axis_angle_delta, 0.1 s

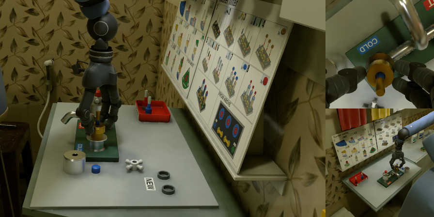R 547 -87 96, -1 0 -100, 36 93 0, 41, tips 0 -32 176, 15 31 178, -15 31 178. Camera 816 -1072 510, -9 94 -33, 99 13 10

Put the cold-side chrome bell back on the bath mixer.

position: -0.1 0.0 1.9; rotation: 0.12 0.13 0.99 0.5; gripper: 4.8; thumb: 0.0 -0.6 0.0; index: 0.0 0.6 0.0; middle: 0.0 0.6 0.0
